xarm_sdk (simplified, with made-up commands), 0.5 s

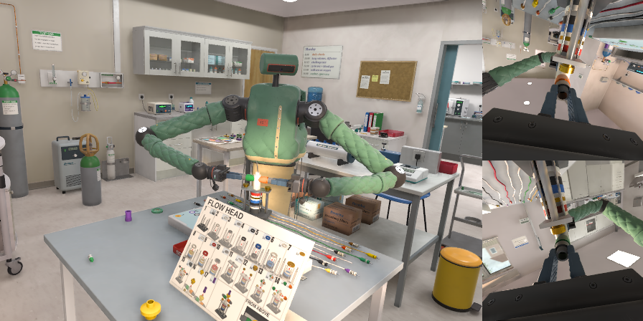R 571 -64 179, 9 100 0, -100 9 0, 19. L 586 103 180, -8 -100 0, 100 -8 0, 19. Base. Camera 2131 294 642, -95 -22 -23, -24 97 5
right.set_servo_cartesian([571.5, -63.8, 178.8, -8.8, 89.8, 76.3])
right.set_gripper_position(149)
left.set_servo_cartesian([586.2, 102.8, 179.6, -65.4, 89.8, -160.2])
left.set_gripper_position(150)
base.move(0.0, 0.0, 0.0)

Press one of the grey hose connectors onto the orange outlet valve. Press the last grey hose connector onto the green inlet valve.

right.set_servo_cartesian([571.9, -55.2, 178.7, -13.8, 89.9, 71.3])
right.set_gripper_position(87)
left.set_servo_cartesian([584.9, 93.7, 179.9, -61.2, 89.8, -156.0])
left.set_gripper_position(81)
